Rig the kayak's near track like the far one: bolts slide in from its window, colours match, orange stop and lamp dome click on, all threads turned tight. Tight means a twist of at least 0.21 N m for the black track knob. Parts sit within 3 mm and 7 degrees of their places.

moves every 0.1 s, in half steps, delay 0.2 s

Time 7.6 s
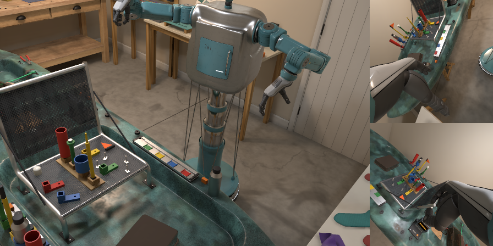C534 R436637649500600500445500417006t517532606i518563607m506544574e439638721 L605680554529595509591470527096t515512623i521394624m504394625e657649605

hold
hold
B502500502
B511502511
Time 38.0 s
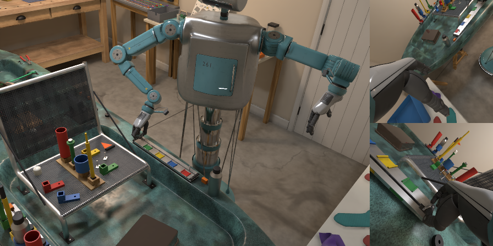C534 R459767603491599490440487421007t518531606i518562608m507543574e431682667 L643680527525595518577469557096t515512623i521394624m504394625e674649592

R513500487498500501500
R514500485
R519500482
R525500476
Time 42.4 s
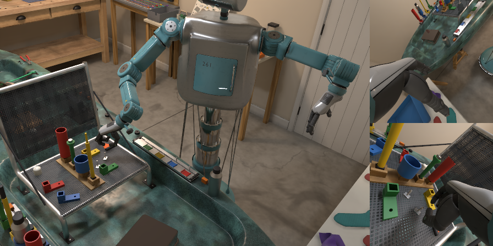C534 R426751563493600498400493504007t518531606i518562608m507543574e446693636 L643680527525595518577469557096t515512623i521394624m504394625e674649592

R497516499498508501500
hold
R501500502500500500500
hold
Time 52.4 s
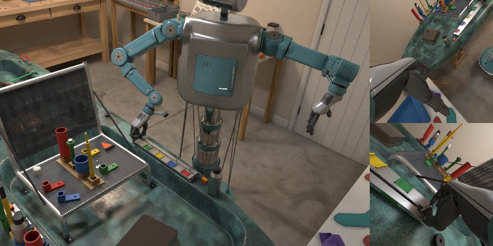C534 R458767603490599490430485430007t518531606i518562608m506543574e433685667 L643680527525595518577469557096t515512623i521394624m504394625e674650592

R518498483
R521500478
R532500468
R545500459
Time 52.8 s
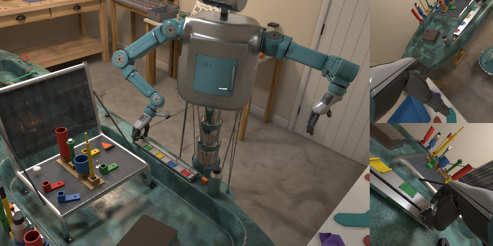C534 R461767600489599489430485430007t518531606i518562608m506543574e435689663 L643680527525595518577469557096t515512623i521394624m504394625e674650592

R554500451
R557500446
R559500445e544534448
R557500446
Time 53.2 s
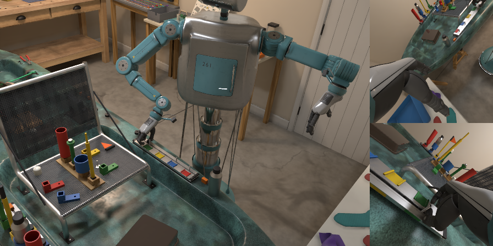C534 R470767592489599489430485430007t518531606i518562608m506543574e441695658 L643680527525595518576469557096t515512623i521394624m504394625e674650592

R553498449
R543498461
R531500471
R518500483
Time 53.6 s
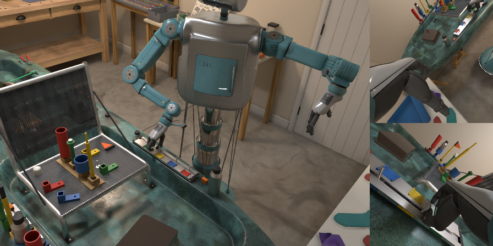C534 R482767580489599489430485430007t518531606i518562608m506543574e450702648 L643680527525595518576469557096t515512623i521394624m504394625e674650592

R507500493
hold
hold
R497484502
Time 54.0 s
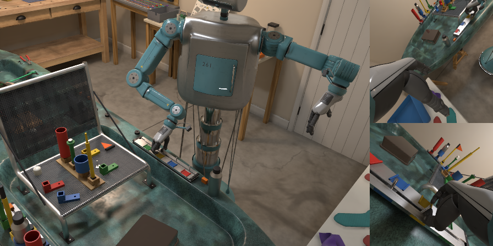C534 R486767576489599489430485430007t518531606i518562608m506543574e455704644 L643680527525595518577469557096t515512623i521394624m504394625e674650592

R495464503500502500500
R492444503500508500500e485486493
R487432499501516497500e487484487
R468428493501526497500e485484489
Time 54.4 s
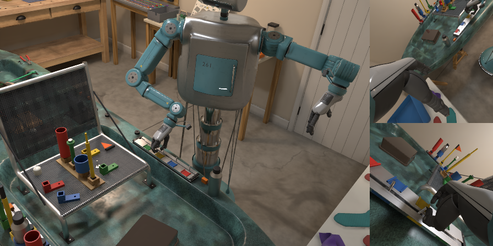C534 R486764576489599489430485430007t518531606i518562608m506543574e453703645 L643680527525595518577469557096t515512623i521394624m504394625e674650592

R446432489502532496500e483482490
R425444479501534494500e477478491
R409456473501534494500e474474494
R401470469499532496500e474474494
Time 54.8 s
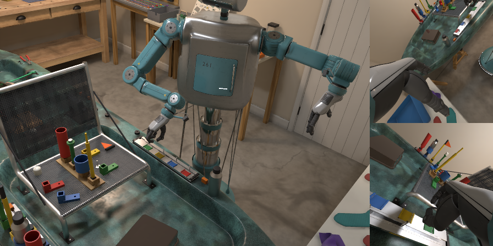C534 R479749575490599491419487443007t518531606i518562608m506543574e450699642 L643680527525595518577469557096t515512623i521394624m504394625e674649592

R399480465499528496500e477474494
R398490461501524497500e480476492
R397496459499522498500e485478489
R399504455499518498500e491482484
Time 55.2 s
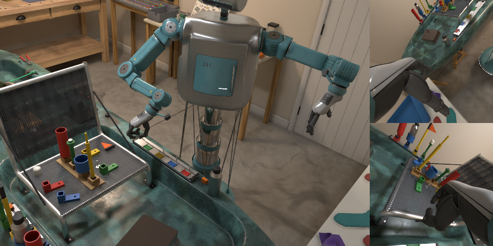C534 R459742569492599494407491464007t518531606i518562608m506543574e444694641 L643680527525595518577469557096t515512623i521394624m504394625e674649592

R402510453499514498500e497484478
R406520451497512499500e506488469
R412530449498510501500e514492461
R423542451500506500500
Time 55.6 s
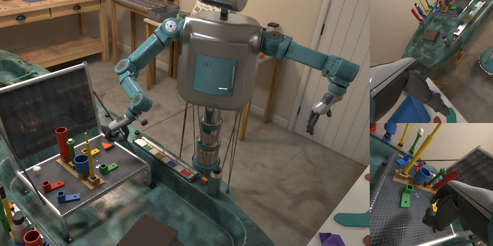C534 R437742559493600495403492478007t518531606i518562608m506543574e442690637 L643680527525595518577469557096t515512623i521394624m504394625e674649592

R439552457500504500500
R464550472498502501500
R485540486
R498524494
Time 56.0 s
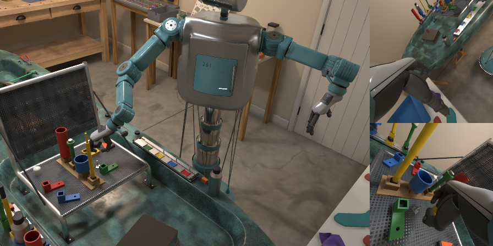C534 R419752549494600495401494484007t518531606i518562608m506543574e449689626 L643680527525595518576469557096t515512623i521394624m504394625e674649592

hold
hold
hold
hold
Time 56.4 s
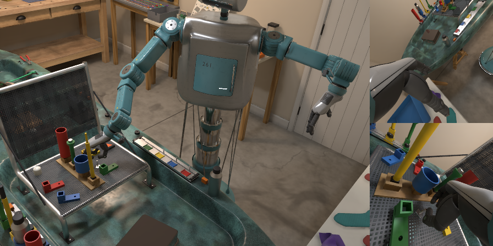C534 R418756547494600494402493484007t518531606i518562608m506543574e450689625 L643680527525595518577469557096t515512623i521394624m504394625e674649592

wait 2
R500508500500496500500
R500516500500492500500
R498524501498490501500
R497526499498490501500
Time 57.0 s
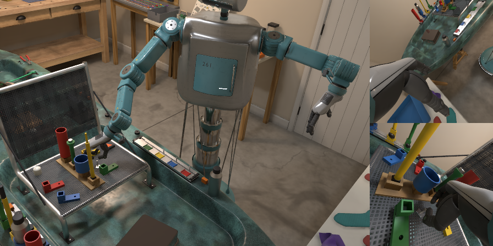C534 R418758548494600494402493481007t518531606i518562608m506543574e450690625 L643680527525595518577469557096t515512623i521394624m504394625e674649592

R500526500
R502522499
R502514499
hold
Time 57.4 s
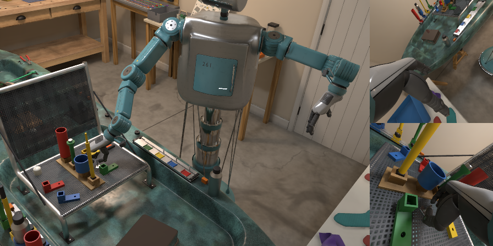C534 R418763547493600493403492477007t518531606i518562608m506543574e452691625 L643680527525595518577469557096t515512623i521394624m504394625e674649592

R500500500
Rt500502500i500497500
Rt500505500i501495500
hold
Ri501495500
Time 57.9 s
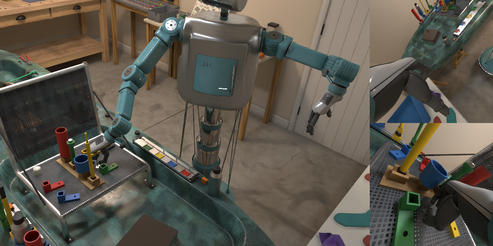C534 R418764547493600493403492477005t518532606i518561608m506543574e453691625 L643680527525595518577469557096t515512623i521394624m504394625e674649592

Ri500495500
Rt500501500i500495500
Rt500502500i500495500
Rt500500499i500499499
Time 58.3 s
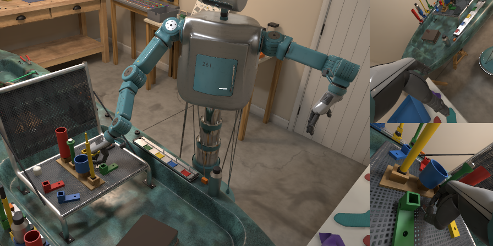C534 R418764547493600493403492477000t518536606i519555608m506543574e453691625 L643680527525595518577469557096t515512623i521394624m504394625e674649592

Rt500502498i500498497m500500497
Ri501497497
R500498500t501504498i501496498m500500497
R500488500m500500497
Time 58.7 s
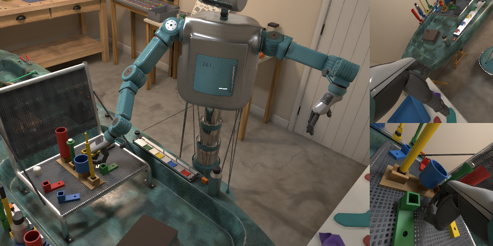C534 R418764547493600493403492477000t518536606i519553607m506543572e453691625 L643680527525595518577469557096t515512623i521394624m504394625e674649592

R498476501m500500497
R498472501i500497499m500500497
R499474503m500500497
R501484502m500500497
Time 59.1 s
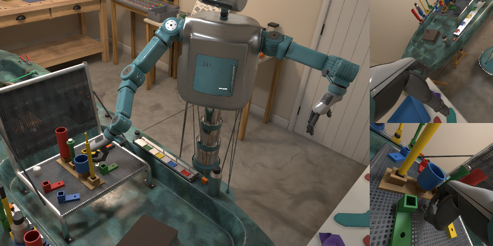C534 R418760547493600493403492477000t518536605i519553607m506543568e450690626 L643680527525595518577469557096t515512623i521394624m504394625e674649592

R500494500
Rm500500497
hold
R500498500
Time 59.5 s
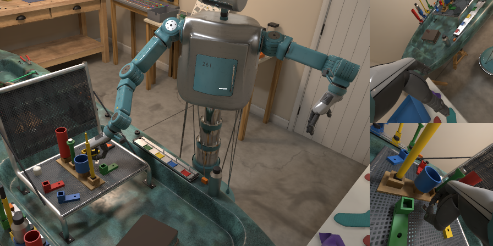C534 R418758548493600493403492477000t518536606i519553607m506543565e449690627 L643680527525595518577469557096t515512623i521394624m504394625e674649592

R500484500501498502500m500501499
R503464501502496503500
R508438504502490506500e468480520
R515420511501486509500e458476531
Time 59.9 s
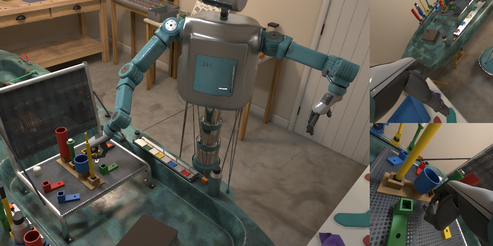C534 R418754548492600494404491475000t518536606i519553607m506544563e448689628 L643680527525595518577469557096t515512623i521394624m504394625e674649592

R533418526504480512500e456478542
R551430543504474517500e459484550
R565456560504472519500e465490558
R573482571502472518500e473496560
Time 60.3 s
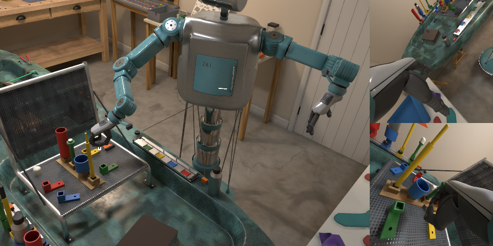C534 R424737553484598494409482461000t518536606i519553607m506544563e438685637 L643680527525595518577469557096t515512623i521394624m504394625e674649592

R576502579502472518500e481500557
R576518582500472517500
R572528584500474517500
R568534584499474516500
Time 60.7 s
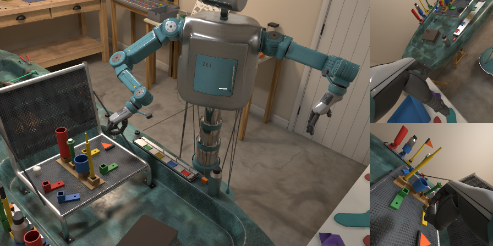C534 R438735567473596490421472445000t518536606i519553607m506544563e434684647 L643680527525595518577470557096t515512623i521394624m504394625e674649592

R563538585499474516500
R559540586497476517500e503512544
R556544585494474516500e508514540
R552552583494472516500e511516541
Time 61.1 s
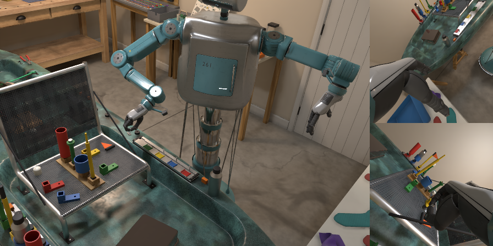C534 R453744587463591481439461431000t518536606i519553607m506544563e434687660 L643680527525595518577470557096t515512623i521394624m504394625e674649592

R541560574494474516500
R531562559494474516500
R521556537496480512500
R509544516497486507500
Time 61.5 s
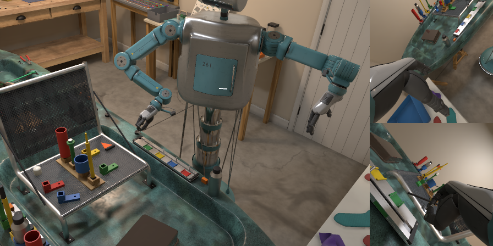C534 R462755602457585469459451423000t518536606i519553607m506544563e437691668 L643680527525595518577470557096t515512623i521394624m504394625e674649592

R502524503
R500508500498498501500
R500500500
hold
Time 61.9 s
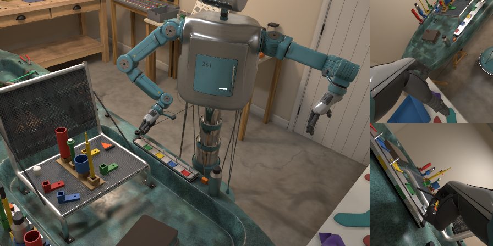C534 R463761604456583465466449421000t518536606i519553607m506544563e439693669 L643680527525595518577469557096t515512623i521394624m504394625e674649592

hold
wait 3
R497502499
R497506499
R499510498
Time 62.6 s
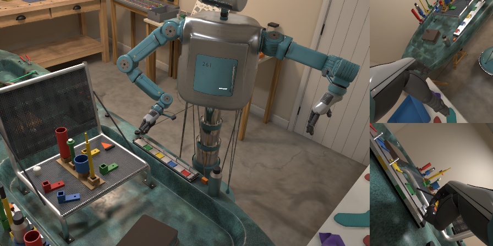C534 R463761604456583465466448421000t518536606i519553607m506544563e439693669 L643680527525595518577469557096t515512623i521394624m504394625e674649592

R500510500
R500510500
R501510502
R505506504502500499500
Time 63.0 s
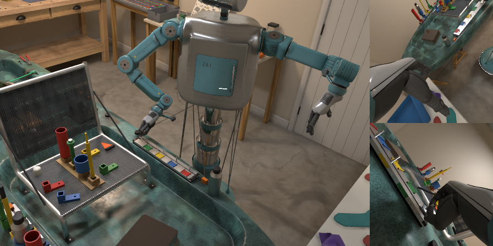C534 R463764604456582465466448421000t518536606i519553607m506544563e440694669 L643680527525595518577469557096t515512623i521394624m504394625e674649592

R506504505503500498500
R501502502511500488500
R496502498517502476500
R492502496521502471500
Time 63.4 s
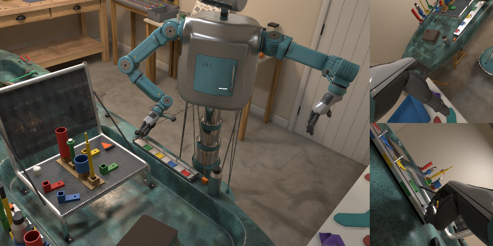C534 R464765605459585468464453420000t518536606i519553607m506544563e439694669 L643680527525595518577469557096t515512623i521394624m504394625e674649592

R492504496523502470500
R491504494520502472500e472462490
R493502493516502474500
R494502495516500474500
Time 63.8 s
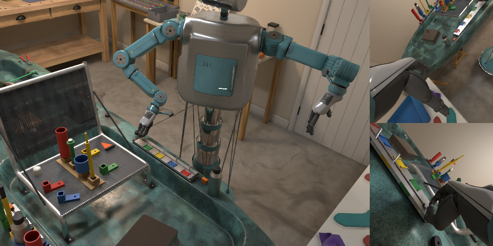C534 R463766605478596483455474415000t518536606i519553607m506544563e433686668 L643680527525595518577469557096t515512623i521394624m504394625e674649592

R492502496516500477500
R493502497508500487500
R499500498
hold
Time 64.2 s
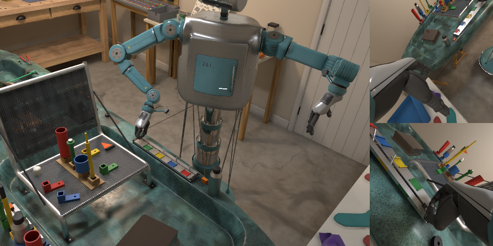C534 R462767604493599492452490413000t518536606i519553607m506544563e430680668 L643680527525595518577469557096t515512623i521394624m504394625e674649592

hold
Rt500503499
Rt500501500i500499500
Rt500499500i500501500
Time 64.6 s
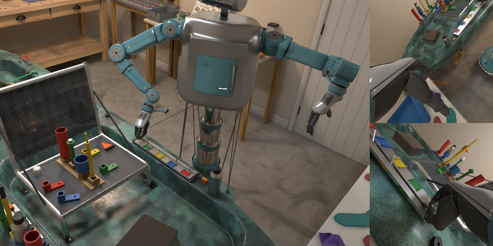C534 R462766604493599492452490413000t518536606i519553607m506544563e430680668 L643680527525595518577469557096t515512623i521394624m504394625e674649592

Rt500499500
Rt500498500i500502500
Rt500497501i499503500
Rt500494502i499507500m500500502
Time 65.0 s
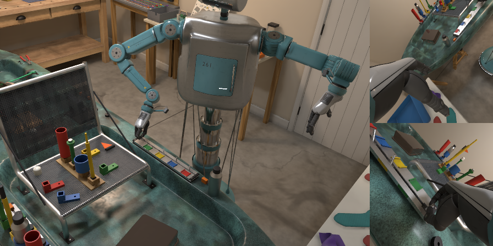C534 R462767604493599492452490413000t518535606i519554608m506544563e430680668 L643680527525595518577469557096t515512623i521394624m504394625e674649592

Rt500496500i499507500m500499506
Rt500500499
Rm500500506
R497500499t500501500m500500506
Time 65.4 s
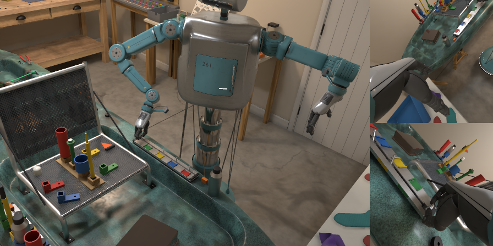C534 R462767604493599492452490413007t518530606i518562608m506543568e430680668 L643680527525595518577469557096t515512623i521394624m504394625e674649592

R490500500497500499500
R482500498493500500500
R484504494493500500500m500500501
R490506490494500502500
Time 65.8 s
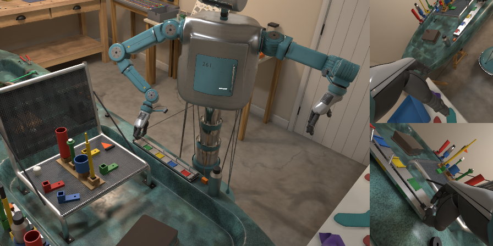C534 R460767604493599490452488413007t518531606i518563608m506543573e429680668 L643680527525595518577469557096t515512623i521394624m504394625e674649592

R503504486496500501500
R510500486
R514500485
R517500486
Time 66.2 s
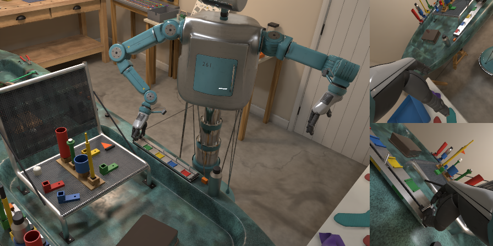C534 R459767601493599487452485414007t518531606i518563608m506543574e430680668 L643680527525595518577469557096t515512623i521394624m504394625e674649592

R521500481
R528500474
R535500466
R538500464
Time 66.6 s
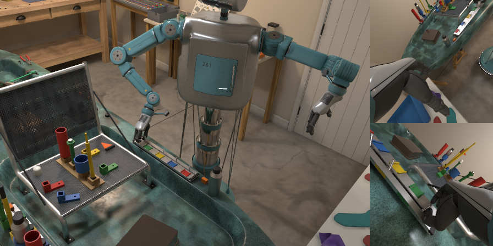C534 R463767598493599487452485414007t518531606i518563608m506543574e432684666 L643680527525595518577469557096t515512623i521394624m504394625e674649592

R533500470
R522498480e511514478
R512498489
hold
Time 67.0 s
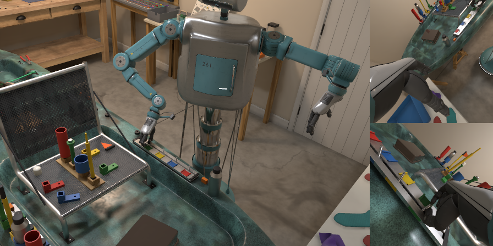C534 R471767590493599487452485414007t518531606i518563608m506543574e436690660 L643680527525595518577469557096t515512623i521394624m504394625e674650592

hold
hold
R498490501
R498478501
R498466501
